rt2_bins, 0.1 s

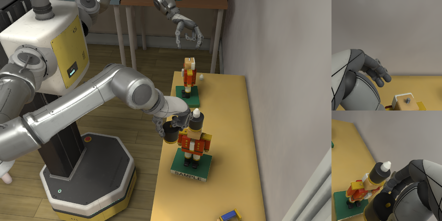R 587 -309 305, 0 -1 -100, 76 64 0, 42, tips 13 19 134, 26 77 136, 7 78 135, -11 46 60. L 557 223 265, 16 -67 -73, -97 -23 0, 60, tips 12 -13 134, 26 -89 135, 7 -89 135, -11 -44 71. Base. Camera 689 -834 899, -16 70 -70, 98 21 -1

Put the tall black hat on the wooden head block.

0 124 141 137 128 128 143 188 128 128 128 128 128 128 128 128 128 128 128 128 130 123 119 117 125 128 109 128 128 128 128 128 128 128 128 128 128 128 128 128 128 128
